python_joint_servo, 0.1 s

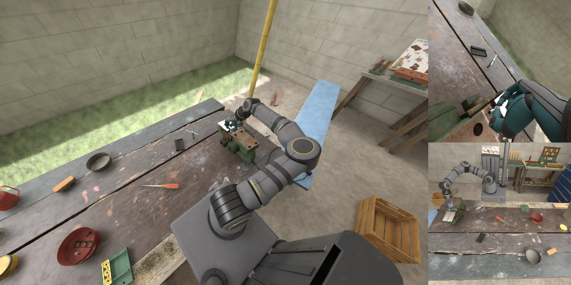R joints 106 70 81 94 -53 56 -33, 387 -319 957, -14 1 -99, 97 22 -13, 2, tips 14 28 90, 16 47 92, 5 37 57. Torso joints 593. Base. Head -38 52. Camera -2 111 1559, 49 -39 -78, -62 -78 0
arm.servo_j([1.850, 1.225, 1.416, 1.649, -0.922, 0.975, -0.581])
arm.gripper.move(0.002)
arm.move_thumb(0.014, 0.028, 0.090)
arm.move_index(0.016, 0.047, 0.092)
arm.move_middle(0.005, 0.037, 0.057)
torso.move(0.593)
base.move(0.000, 0.000, 0.000)
head.move(-0.669, 0.899)

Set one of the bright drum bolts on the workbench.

arm.servo_j([1.856, 1.203, 1.430, 1.660, -0.913, 0.976, -0.553])
arm.gripper.move(0.001)
arm.move_thumb(0.015, 0.030, 0.089)
arm.move_index(0.016, 0.045, 0.091)
head.move(-0.667, 0.899)
